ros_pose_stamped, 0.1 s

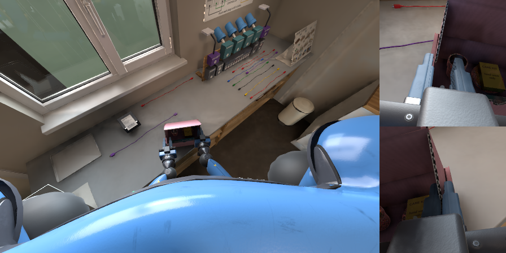R 463 -136 126, 96 -4 -26, -5 -100 -3, 6. L 418 78 140, 96 1 -27, 0 -100 -1, 26. Base. Camera 94 -11 875, 48 -8 -88, -16 -99 0
right_pose: {position: {x: 0.4627, y: -0.1363, z: 0.1257}, orientation: {x: 0.793, y: -0.029, z: 0.608, w: 0.002}}
right_gripper: {position: 0.0061}
left_pose: {position: {x: 0.4177, y: 0.0775, z: 0.1397}, orientation: {x: -0.796, y: 0.000, z: -0.606, w: 0.004}}
left_gripper: {position: 0.0261}
base: {forward: 0.0000, left: 0.0000, turn_left: 0.000}

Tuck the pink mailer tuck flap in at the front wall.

right_pose: {position: {x: 0.4628, y: -0.1361, z: 0.1253}, orientation: {x: 0.793, y: -0.029, z: 0.608, w: 0.002}}
right_gripper: {position: 0.0001}
left_pose: {position: {x: 0.3994, y: 0.0640, z: 0.1579}, orientation: {x: -0.799, y: 0.070, z: -0.596, w: 0.026}}
left_gripper: {position: 0.0291}
base: {forward: 0.0000, left: 0.0002, turn_left: 0.000}
